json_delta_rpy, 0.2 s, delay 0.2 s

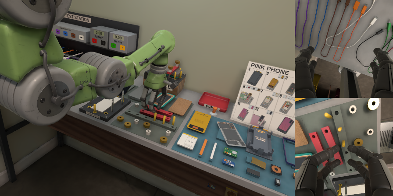R 566 -182 71, 0 0 -100, -100 8 0, 17, tips 18 -16 146, 18 16 146, -18 16 147, -18 -16 147. L 497 479 146, 0 0 -100, 50 -87 0, 126, tips 18 74 147, 18 -74 147, -18 -74 147, -18 74 147. Base. Camera -100 -525 498, 77 43 -46, 54 -84 11

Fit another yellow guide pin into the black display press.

{"right": {"position": {"x": 0.8, "y": -1.5, "z": -10.6}}}
